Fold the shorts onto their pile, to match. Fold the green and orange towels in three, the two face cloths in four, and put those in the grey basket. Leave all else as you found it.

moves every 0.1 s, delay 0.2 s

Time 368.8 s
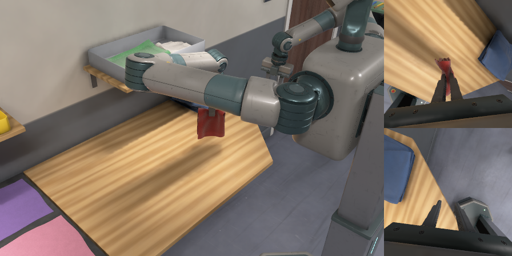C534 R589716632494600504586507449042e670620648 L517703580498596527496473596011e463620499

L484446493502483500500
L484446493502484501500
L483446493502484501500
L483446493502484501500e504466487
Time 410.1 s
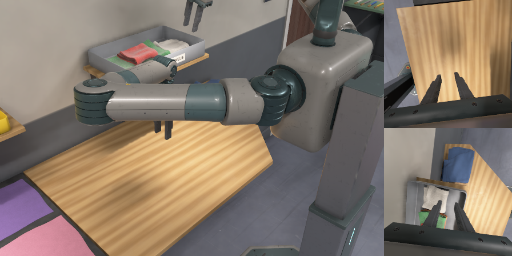C534 R496638643480596519570527434040e594577643 L472698532495600505428493569042e441618453

R477511532497505497500
R476513532497505497500
R476515530498505497500
R476516529498505498500
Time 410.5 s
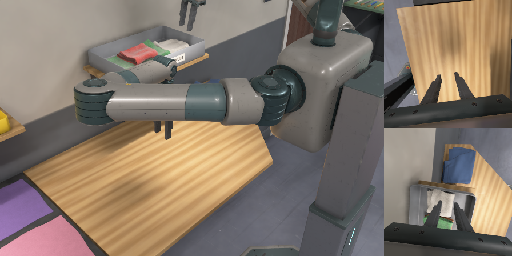C534 R490641652484597516568523431037e587581642 L472698532495600505428493569042e441618453

R476518527499504498500
R477522526499504498500
R481528520499504499500
R487533514499504499500
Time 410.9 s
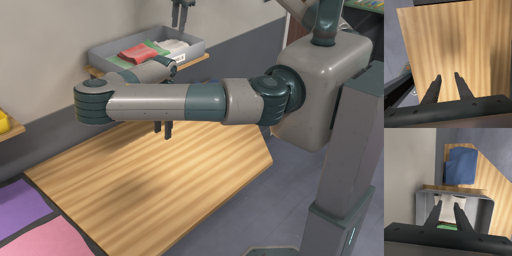C534 R482647662488598513565518426037e574588639 L472698532494600505428493569042e441618453

R494533507
R499528503
R501520501
R502514500
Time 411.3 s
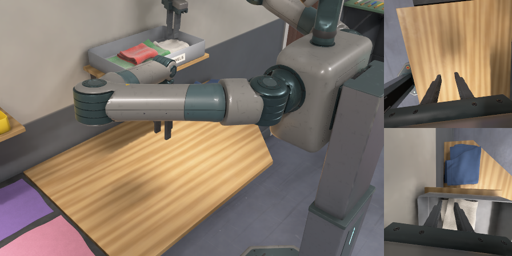C534 R476657668491599512562515423037e564597635 L472698532495600505428493569042e441618453

R502507500
hold
hold
R503502499500500500493
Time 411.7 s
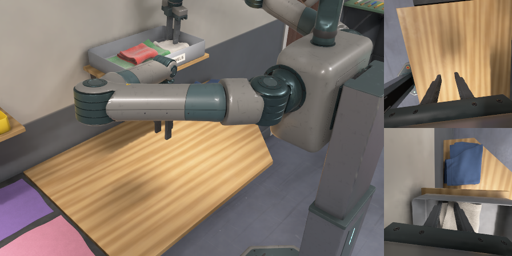C534 R476663668490599512562515423037e565599636 L472698532495600505428493569042e441618453

R504503498500500500487
R505502497
R505501497500500500494
R505501496
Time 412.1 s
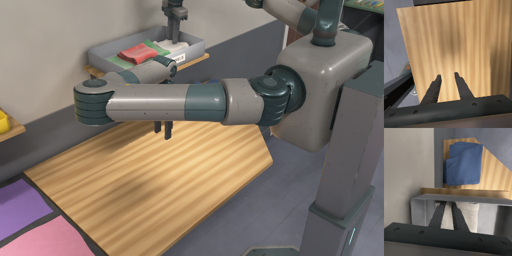C534 R476663668491599512562515423024e565600636 L472698532495600505428493569042e441618453

R505501496500500500494
R505501496
R505500497500500500494
R505500496500500500494
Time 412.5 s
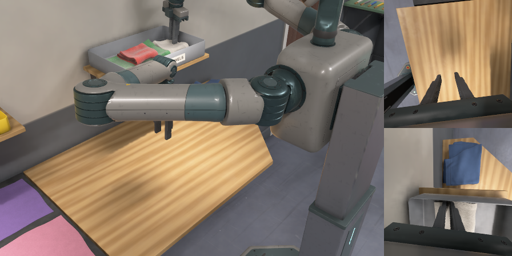C534 R477663667491599512562515423012e566599637 L472698532495600505428493569042e441618453

R506500496
hold
hold
hold
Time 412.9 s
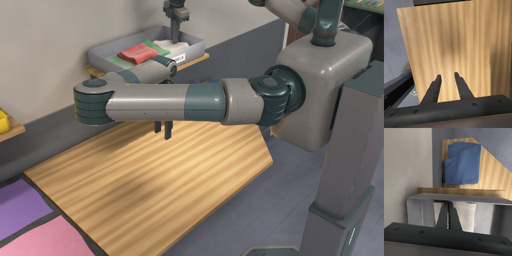C534 R478663665491599512562516423004e568598638 L472698532495600505428493569042e441618453

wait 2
R502493500501500501500
R502484501502500502500
R501471501504500504500e503482497
R502461500504499504500
